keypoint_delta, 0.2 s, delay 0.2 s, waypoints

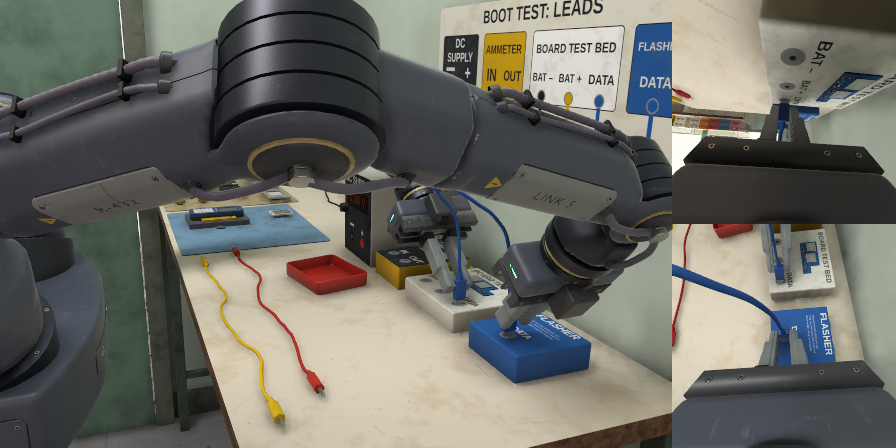R 200 277 637, -20 76 61, 94 -2 33, 15. L 157 284 761, 25 67 -70, 94 0 34, 15. Base. Camera 341, 0 26 97, 100 0 0

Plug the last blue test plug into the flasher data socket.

R500513502513502501487502491 L500515499486502497514502507 B500500500
